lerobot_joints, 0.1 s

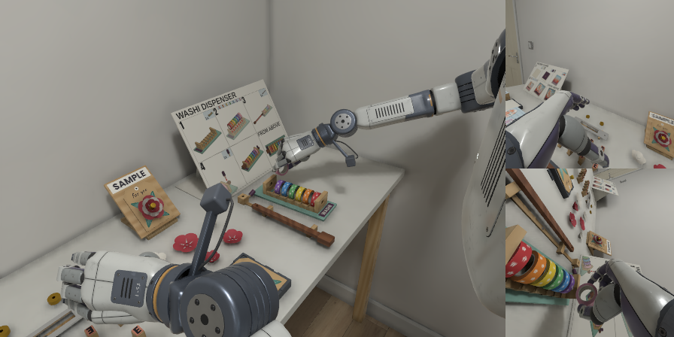R joints -5 68 -18 96 97 -16 -84, 535 -436 90, 59 -22 -77, 51 85 15, 26, tips 15 17 124, 15 72 125, 7 45 63, -10 43 56, -22 42 51. L joints 2 23 -14 132 -4 -58 77, 539 170 254, 61 -50 -61, -77 -57 -30, 96, tips 15 12 123, 21 -106 124, 4 -106 125, -13 -107 122, -28 -104 102. Torso joints 760. Base. Camera 221 396 597, 39 -78 -50, -90 -43 -3
{"right_j1.pos": -4.7, "right_j2.pos": 67.6, "right_j3.pos": -17.6, "right_j4.pos": 95.8, "right_j5.pos": 97.1, "right_j6.pos": -16.4, "right_j7.pos": -83.9, "right_grip.pos": 27, "right_thumb_x.pos": 15.3, "right_thumb_y.pos": 17.3, "right_thumb_z.pos": 124.2, "right_index_x.pos": 15.0, "right_index_y.pos": 72.2, "right_index_z.pos": 125.2, "right_middle_x.pos": 6.7, "right_middle_y.pos": 44.7, "right_middle_z.pos": 63.5, "right_ring_x.pos": -9.7, "right_ring_y.pos": 43.1, "right_ring_z.pos": 56.0, "right_little_x.pos": -22.0, "right_little_y.pos": 41.7, "right_little_z.pos": 51.0, "left_j1.pos": 1.5, "left_j2.pos": 23.4, "left_j3.pos": -14.5, "left_j4.pos": 131.8, "left_j5.pos": -3.7, "left_j6.pos": -58.1, "left_j7.pos": 77.4, "left_grip.pos": 100, "left_thumb_x.pos": 15.1, "left_thumb_y.pos": 12.0, "left_thumb_z.pos": 123.1, "left_index_x.pos": 21.1, "left_index_y.pos": -105.6, "left_index_z.pos": 124.2, "left_middle_x.pos": 4.0, "left_middle_y.pos": -106.2, "left_middle_z.pos": 125.3, "left_ring_x.pos": -12.6, "left_ring_y.pos": -106.9, "left_ring_z.pos": 121.5, "left_little_x.pos": -28.2, "left_little_y.pos": -104.4, "left_little_z.pos": 102.2, "t1.pos": 760.4, "forward.pos": 0.0, "left.pos": 0.0, "turn_left.pos": 0.0}

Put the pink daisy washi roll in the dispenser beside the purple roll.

{"right_j1.pos": -2.2, "right_j2.pos": 61.8, "right_j3.pos": -13.7, "right_j4.pos": 92.5, "right_j5.pos": 102.8, "right_j6.pos": -28.5, "right_j7.pos": -107.6, "right_grip.pos": 12, "right_thumb_x.pos": 15.4, "right_thumb_y.pos": 23.5, "right_thumb_z.pos": 124.1, "right_index_x.pos": 16.0, "right_index_y.pos": 65.2, "right_index_z.pos": 124.2, "right_middle_x.pos": 6.6, "right_middle_y.pos": 44.7, "right_middle_z.pos": 65.5, "right_ring_x.pos": -9.7, "right_ring_y.pos": 42.1, "right_ring_z.pos": 58.0, "right_little_x.pos": -21.0, "right_little_y.pos": 40.7, "right_little_z.pos": 53.0, "left_j1.pos": 1.6, "left_j2.pos": 23.4, "left_j3.pos": -14.5, "left_j4.pos": 131.8, "left_j5.pos": -3.6, "left_j6.pos": -58.2, "left_j7.pos": 77.4, "left_grip.pos": 100, "left_thumb_x.pos": 15.0, "left_thumb_y.pos": 12.0, "left_thumb_z.pos": 123.1, "left_index_x.pos": 21.1, "left_index_y.pos": -105.6, "left_index_z.pos": 124.2, "left_middle_x.pos": 4.0, "left_middle_y.pos": -106.2, "left_middle_z.pos": 125.3, "left_ring_x.pos": -12.6, "left_ring_y.pos": -106.9, "left_ring_z.pos": 121.5, "left_little_x.pos": -28.2, "left_little_y.pos": -104.4, "left_little_z.pos": 102.2, "t1.pos": 759.6, "forward.pos": 0.0, "left.pos": 0.0, "turn_left.pos": 0.0}
